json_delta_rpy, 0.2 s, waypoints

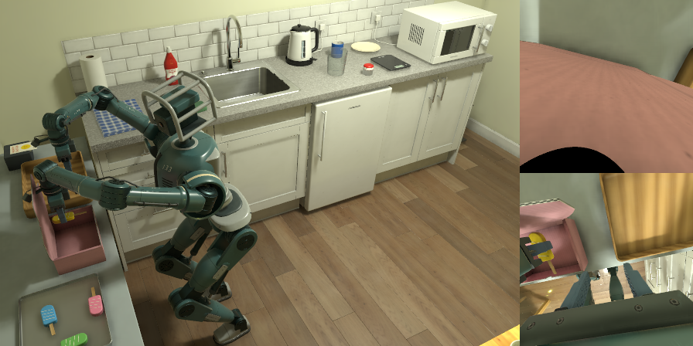R 452 -159 1026, 0 0 -100, -2 -100 0, 59. L 515 -3 933, 0 -2 -100, -1 -100 2, 33. Base. Camera 390 1397 2000, -35 -73 -59, -90 44 0

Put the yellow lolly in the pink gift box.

{"right": {"position": {"x": -0.7, "y": 0.1, "z": 0.1}, "rotation": {"roll": 0.2, "pitch": -0.1, "yaw": 0.9}}, "left": {"position": {"x": -0.7, "y": -1.3, "z": -14.5}, "rotation": {"roll": 0.0, "pitch": -0.1, "yaw": 0.0}, "grip": 0.29}, "base": {"forward": 0.5, "left": 0.1, "turn_left": 0.0}}
